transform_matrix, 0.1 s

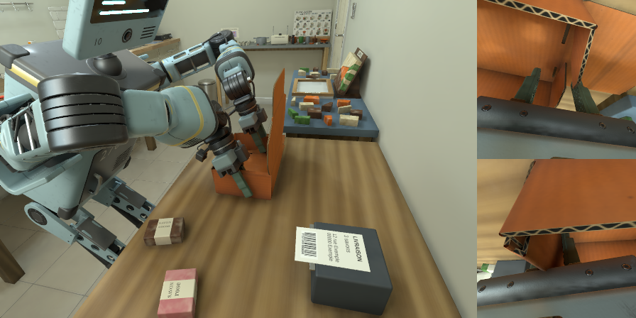R 548 -109 25, 48 -15 -86, 4 99 -15, 17. L 557 118 40, 39 -2 -92, 4 100 0, 50. Base. Camera 660 -635 438, -21 83 -51, 97 22 -5
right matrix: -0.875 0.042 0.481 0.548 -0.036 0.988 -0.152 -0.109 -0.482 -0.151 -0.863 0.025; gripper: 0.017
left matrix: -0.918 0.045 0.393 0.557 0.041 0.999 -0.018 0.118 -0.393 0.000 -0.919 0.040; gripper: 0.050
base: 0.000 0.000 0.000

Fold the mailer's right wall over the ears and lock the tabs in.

right matrix: -0.867 0.042 0.497 0.550 -0.061 0.980 -0.189 -0.110 -0.495 -0.194 -0.847 0.021; gripper: 0.010
left matrix: -0.904 0.045 0.426 0.553 0.040 0.999 -0.021 0.121 -0.426 -0.002 -0.905 0.039
